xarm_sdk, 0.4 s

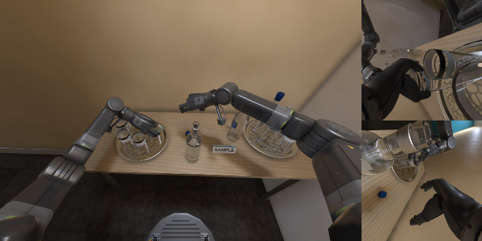R 584 -62 225, 57 3 -82, -5 100 0, 92, tips 15 -7 124, 24 100 126, 7 100 126, -10 40 66, -21 39 59. L 524 149 129, 41 -38 -83, 67 74 -1, 53, tips 16 -11 124, 24 -79 125, 7 -79 125, -10 -43 56, -22 -42 51. Base. Head 0 47. Camera 78 0 698, 67 0 -74, 0 -100 0
right.set_servo_cartesian([583.6, -61.6, 224.7, 179.8, 34.6, -177.4])
right.set_gripper_position(814)
right.move_thumb(15.3, -6.9, 124.4)
right.move_index(24.0, 100.0, 125.6)
right.move_middle(6.7, 100.1, 125.5)
right.move_ring(-10.0, 40.0, 65.8)
right.move_little(-21.1, 39.5, 59.1)
left.set_servo_cartesian([524.5, 149.1, 129.5, -179.4, 34.3, 138.3])
left.set_gripper_position(469)
left.move_thumb(15.9, -11.3, 124.5)
left.move_index(23.6, -79.1, 125.3)
left.move_middle(6.6, -79.5, 125.4)
left.move_ring(-10.2, -42.7, 56.2)
left.move_little(-21.8, -41.5, 50.7)
base.move(0.0, 0.0, 0.0)
head.move(-0.1, 47.0)

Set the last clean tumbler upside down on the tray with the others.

right.set_servo_cartesian([583.5, -61.7, 224.8, 179.8, 34.6, -177.4])
right.move_thumb(15.4, -6.9, 124.7)
right.move_index(24.1, 100.1, 125.6)
right.move_middle(6.7, 99.9, 125.5)
right.move_ring(-10.1, 40.2, 65.4)
right.move_little(-21.4, 39.5, 58.4)
left.set_servo_cartesian([524.5, 149.4, 128.2, -179.5, 34.3, 138.3])
left.set_gripper_position(341)
left.move_thumb(19.1, -60.3, 107.5)
left.move_index(21.0, -53.8, 119.3)
left.move_middle(5.9, -54.2, 117.2)
left.move_ring(-10.6, -42.2, 55.9)
left.move_little(-21.4, -41.5, 50.7)
base.move(0.0, -0.2, 0.0)
head.move(0.0, 47.0)
